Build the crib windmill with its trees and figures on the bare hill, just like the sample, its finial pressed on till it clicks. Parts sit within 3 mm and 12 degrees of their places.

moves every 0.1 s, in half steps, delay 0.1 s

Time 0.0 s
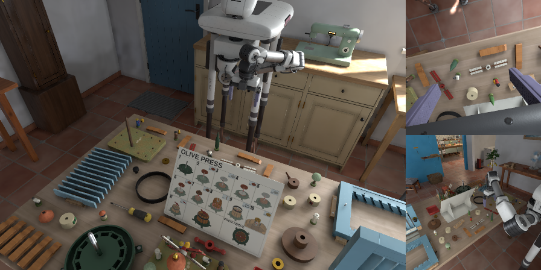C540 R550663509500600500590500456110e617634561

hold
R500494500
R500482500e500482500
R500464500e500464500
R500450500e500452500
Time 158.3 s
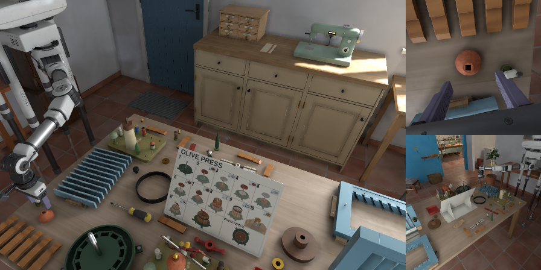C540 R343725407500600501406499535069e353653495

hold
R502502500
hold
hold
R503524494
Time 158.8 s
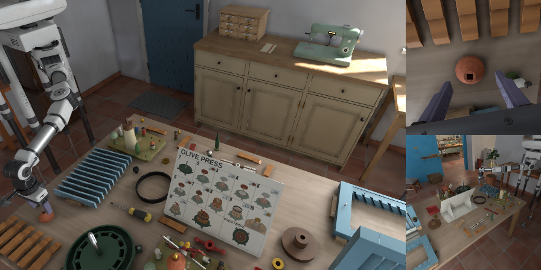C540 R343728407500600500406500535069e353654495

R507548489
R505560492
R504548498
R500526500
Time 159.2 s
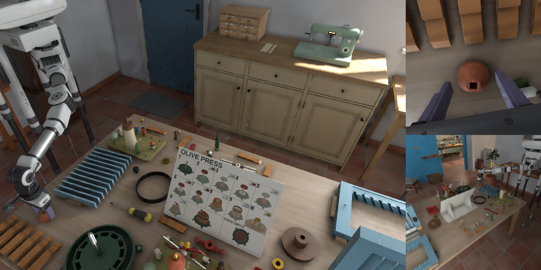C540 R344737405500600500406500535069e349660493

hold
R500500500
R500500500500500500482
hold
R500500500
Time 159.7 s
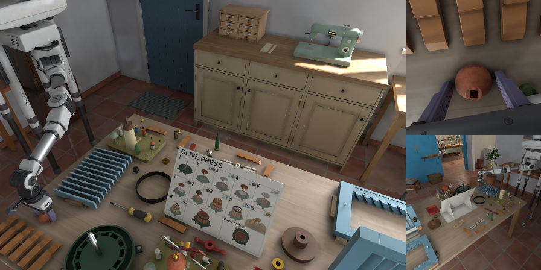C540 R345739405500600500406500535069e348660493

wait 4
R500500500500500500495
hold
hold
R500470500
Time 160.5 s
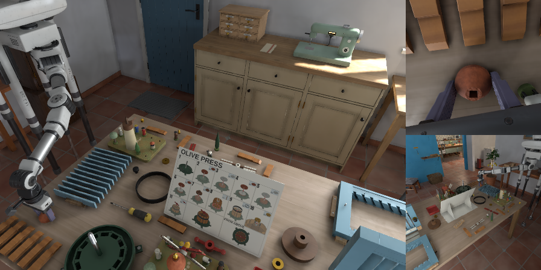C540 R344739405500600500406500535055e348660493

R500436500
R502396500
R502376504
R507366509
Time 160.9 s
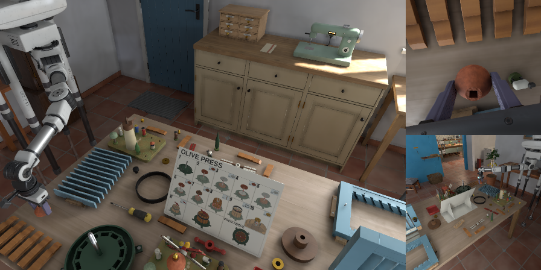C540 R345721405500600500406500535055e353650495

R514368521
R523374536
R535382553500498500500
R546398572500496500500
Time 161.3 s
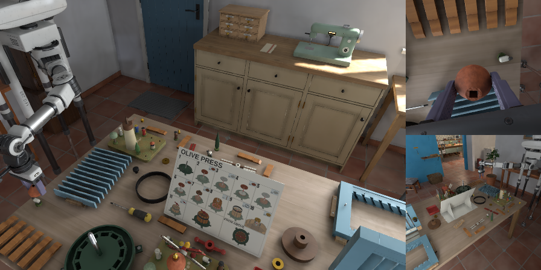C540 R349695412500600499406501535055e362636502

R556416587
R565442599500496502500
R570460606502494502500
R574480612502494502500
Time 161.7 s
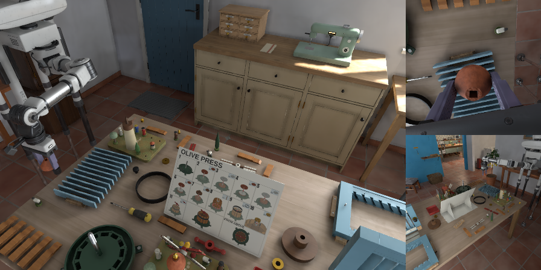C540 R361682431500600499405500532055e377627520

R574490614500496500500
R576500616500494500500
R576500616
R576502616502494502500
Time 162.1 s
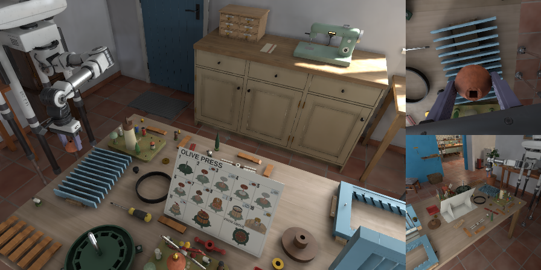C540 R376681454500600499404501528055e389624544

R574500614
R574500614500494500500
R574500614500494500500e514508615
R574500614500494500500
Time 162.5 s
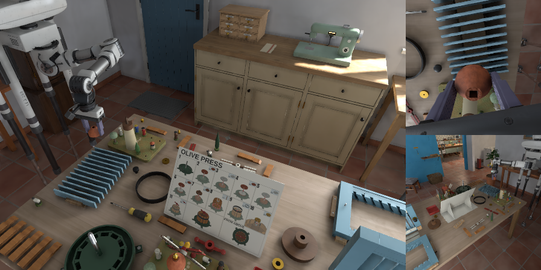C540 R391681478500600499403500525055e394624569

R574502612502496500500
R574500612502496500500
R570500606500496500500
R556500587500496500500
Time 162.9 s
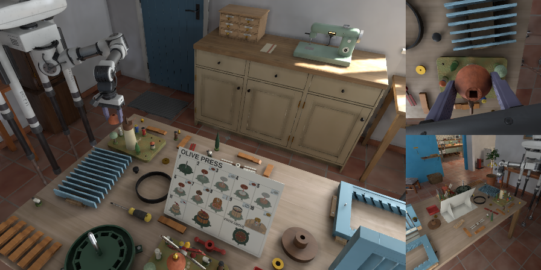C540 R406681500500600499402500522055e392626590

R540500563
R521500532502498500500
hold
hold
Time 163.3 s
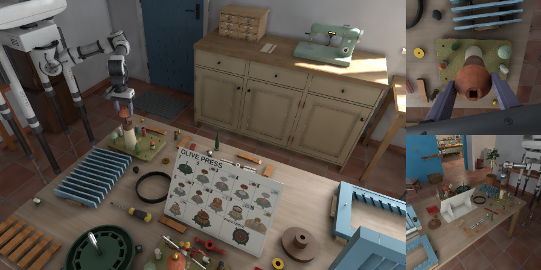C540 R411681509500600500402500520055e391626597

hold
R500514502
R498528504502500502500
R498532504
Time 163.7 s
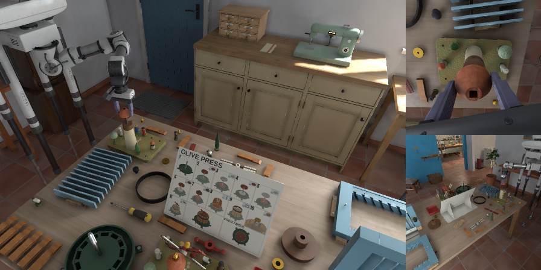C540 R411684510499600501402499520055e391627597

R500524500
R500522500
R500524500
R500530500
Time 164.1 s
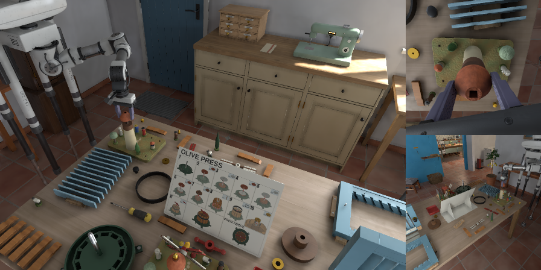C540 R411689510499600501402499520055e392630597

R500536500
R500534500
R500526500
R500514500
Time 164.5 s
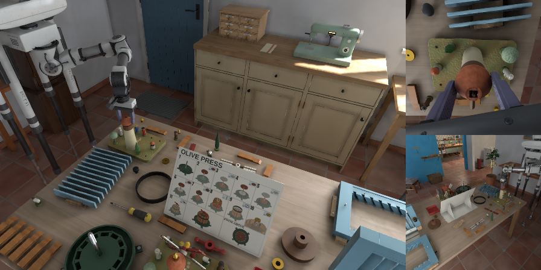C540 R411695510499600501402499520055e392633597

hold
hold
R500502500500500500510
hold
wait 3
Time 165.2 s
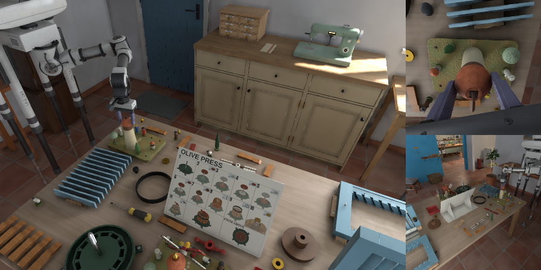C540 R411696510499600501402499520062e392633597

hold
hold
hold
R500478500
R500456498
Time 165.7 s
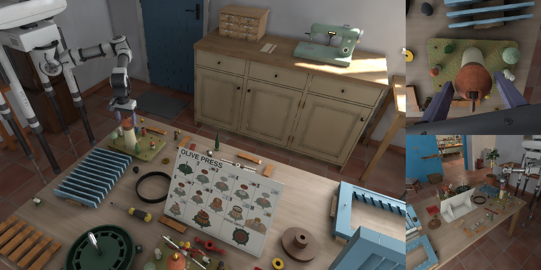C540 R411695510499600501402499520065e392632597

R498442496500502500500
R489448491500506500474
R471464470500516500500
R451480448500528500500
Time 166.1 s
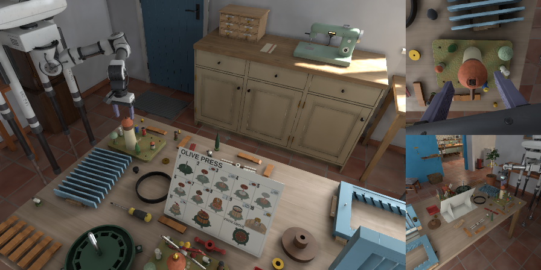C540 R409685507499600501403499525065e392627595

R431492426500542500500
R418498413500550500500
R412500407498552500500
R411500405498552500500
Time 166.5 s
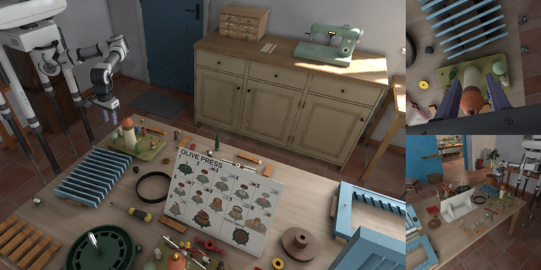C540 R393684491500600501416499554039e394627580

R411500405498554500500
R409500406500554500500
R409500406500554500500
R409500406498554500500
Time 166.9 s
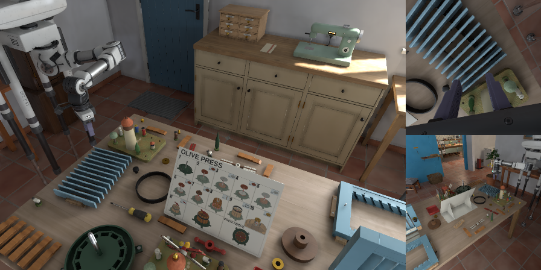C540 R375684471500600501442499582039e394628559

R411502405498552500500
R411502405498552500500
R411504405500554500500
R411508405500554500500
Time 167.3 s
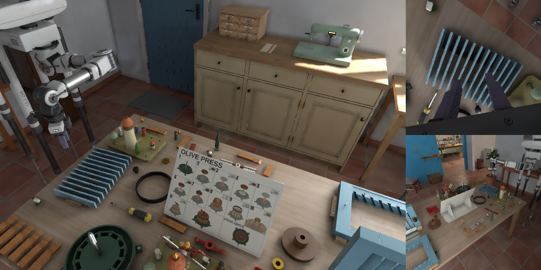C540 R357684452500600501477499597039e387629536

R412520407498552502500
R414536409498550502500
R420556417498546500500
R431576426498542500500
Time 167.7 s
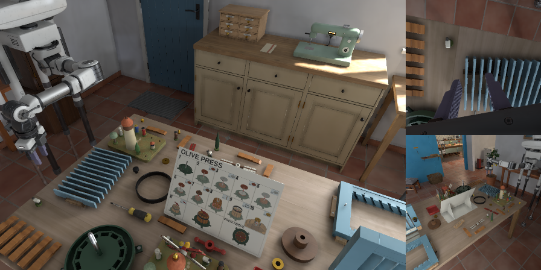C540 R339691433500600501512499599039e376634516

R444596439498534500500
R458610452498526500500
R471618466498516500500
R482618479498510500500
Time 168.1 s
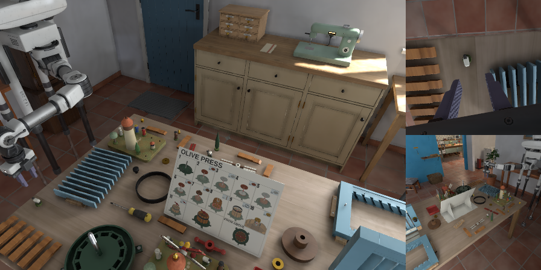C540 R330712423500600501532500595039e367646505

R491598491
R498570498500502500500
R500536500
R500514500
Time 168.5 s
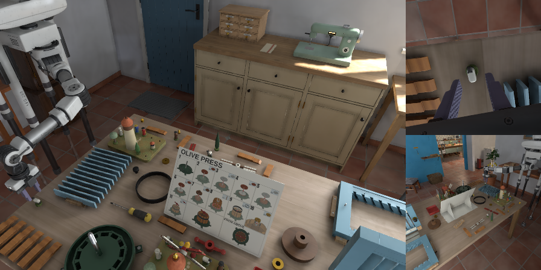C540 R329727422500600501534499594039e364654503

hold
hold
hold
R502526496
R503554492498498500500
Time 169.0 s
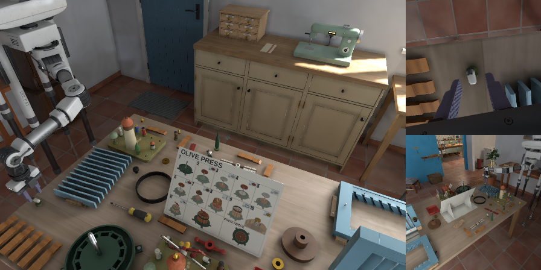C540 R329729421500600500534500594039e364655503

R501564494
R502552498
R500528500
R500512500
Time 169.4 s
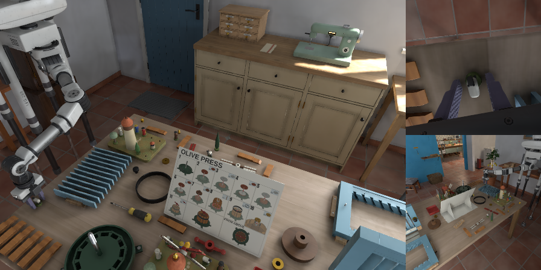C540 R329739421500600500533500594039e363660502

hold
R500500500500500500483
hold
hold
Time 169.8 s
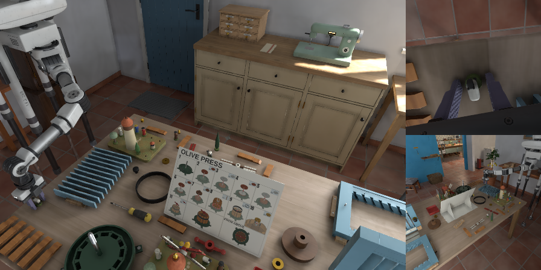C540 R329739421500600500533500594032e362660502

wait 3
R502500500500500500495
hold
R500500500
hold
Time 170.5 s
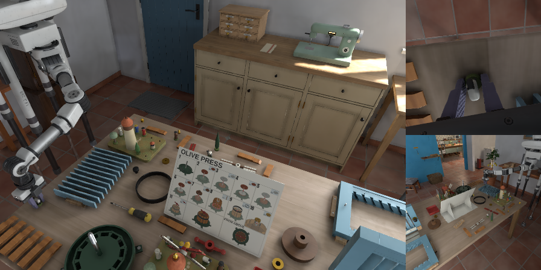C540 R329739421500600500533500594025e363660502

hold
R502470500
R508438499500498500500
R522404500500492500500
R536392503500484500500
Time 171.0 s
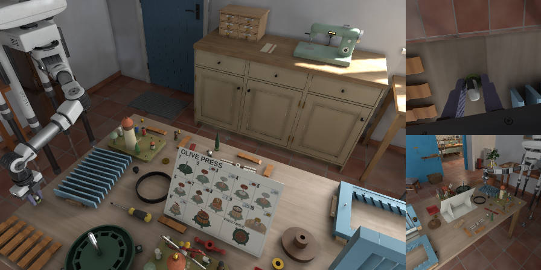C540 R332726421500600499530501595025e365654503

R562392503500474500500
R585406505502464500500
R605428505502454500500
R617448504502450500500
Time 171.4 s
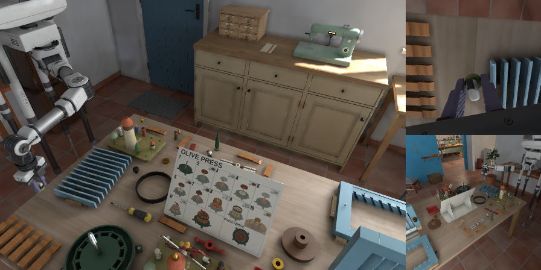C540 R347709421500600500508500600025e370645508

R627466503500446500500
R629480505500444500500
R631492507500444500500
R631498511500442500500
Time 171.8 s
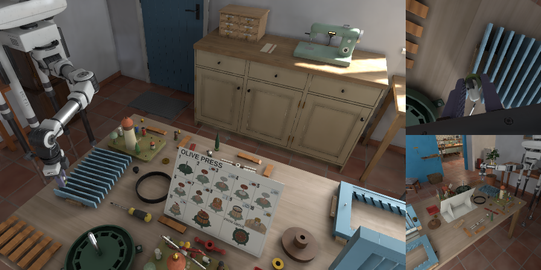C540 R373704423499600500470500595025e374643513

R632502517500440500500
R631502525500438498500
R628502535502434498500
R622500545502430498500
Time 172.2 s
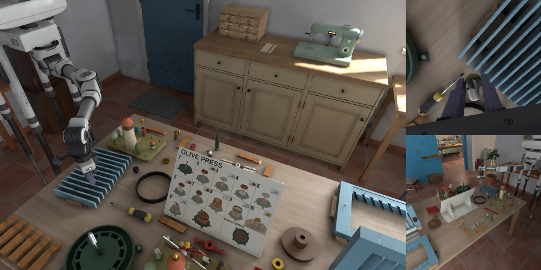C540 R399704427500600500432500573025e376644515

R614500560500428500500
R607500575500426500500
R594500590500426500500
R581500601502426500500
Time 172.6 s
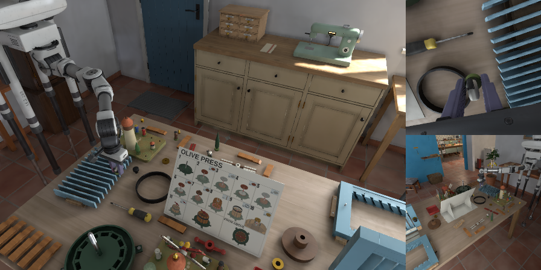C540 R421704442500600500404500529025e383644524

R564498613502428500500
R549498620500430500500e553496622
R533498626500434500500
R521500631500438500500
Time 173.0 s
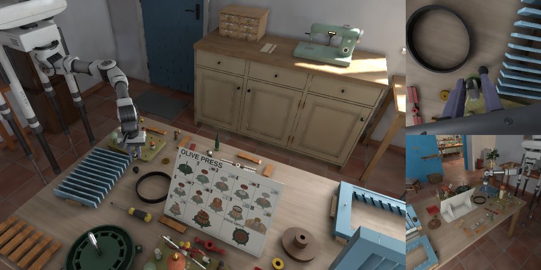C540 R432704466501600500402501481025e394642549

R512498631502440500500
R508500632502442502500
R506504632500444502500
R508510632500444502500
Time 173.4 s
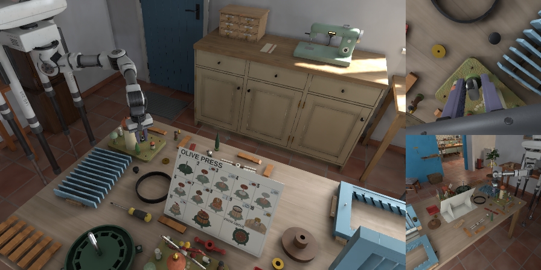C540 R434705493501600500418500443025e397640576

R505520630500444502500
R505532624502446502500
R506552610502452500500
R506568592502460500500
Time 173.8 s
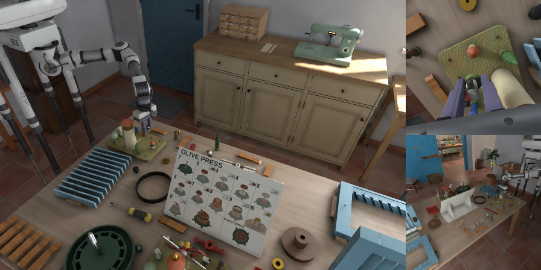C540 R435713521501600500447501415025e393640597

R503570560500474500500
R501560530500488500500
R499536508
hold
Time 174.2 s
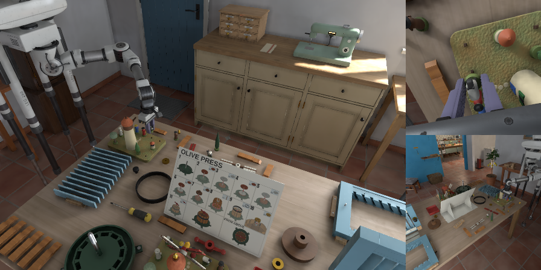C540 R435723527501600500455500411025e392645603

hold
hold
hold
R498520502
R497540506498500498500
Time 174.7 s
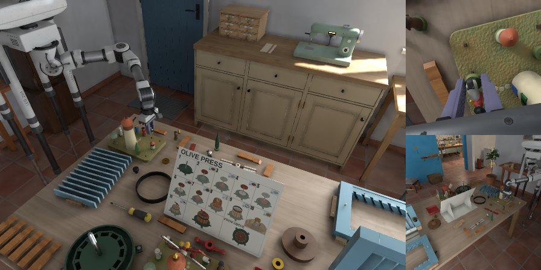C540 R435724527501600500455501411025e392646603

R497548506
R500542504
R500532500
R500524500
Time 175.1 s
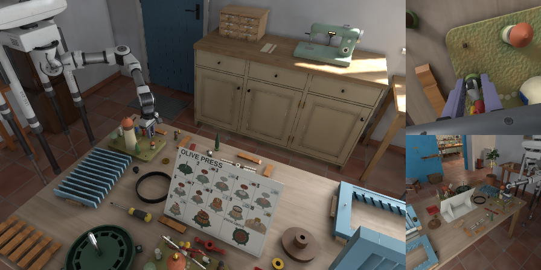C540 R434733527501600499455500411025e391650604

R500512500
R500506500
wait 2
R500500500500500500510
R500500500500500500508
hold
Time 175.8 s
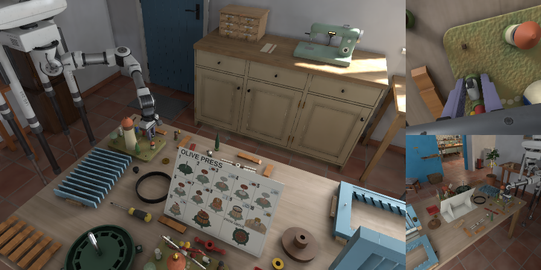C540 R434734527501600499455500411025e392651604

hold
hold
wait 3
R500478500
R500454500500500500503
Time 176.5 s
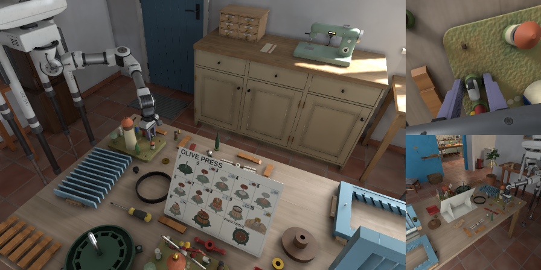C540 R434733527501600499455500411033e391650604

R500428500
R500414500
R497404492500502500500
R494404478500504500500
